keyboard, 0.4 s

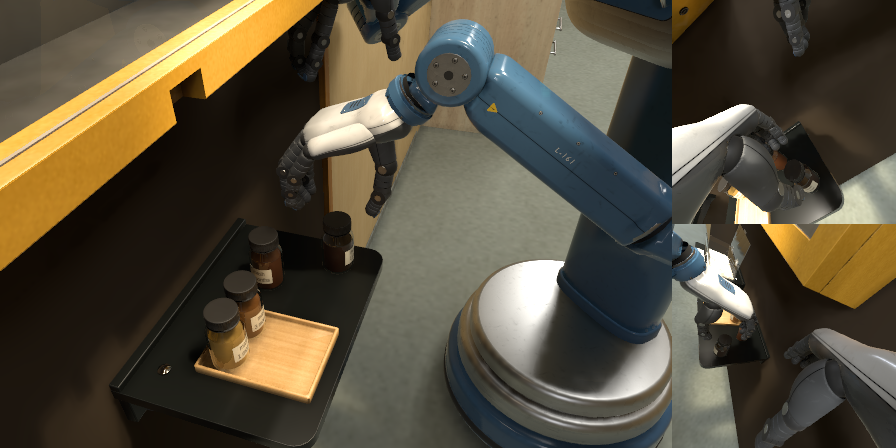R 20 335 870, 0 100 0, -89 0 -45, 136, tips 21 -15 175, 30 148 177, 6 149 178, -18 150 173, -40 147 146. L -3 464 657, -10 99 3, 94 10 -32, 82, tips 21 -15 177, 30 -119 178, 6 -118 178, -18 -119 173, -39 -122 155. Camera 598, -1 62 79, 100 2 0

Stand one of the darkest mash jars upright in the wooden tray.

L> d1 f1 s1 x4 thumb 0 -4 0 index 0 3 0 middle 0 3 0 ring 0 3 0 little 0 4 0
